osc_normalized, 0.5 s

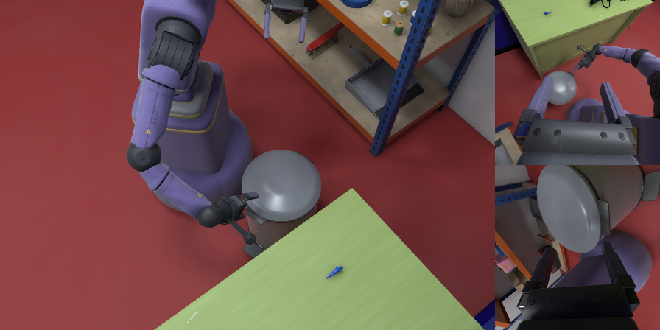R 280 -338 460, 42 52 -74, -46 -58 -67, 68. L 350 -98 898, 1 -82 -57, -98 -12 15, 68. Camera 440 -854 1704, -13 46 -88, 98 16 -6

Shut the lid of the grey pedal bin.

done
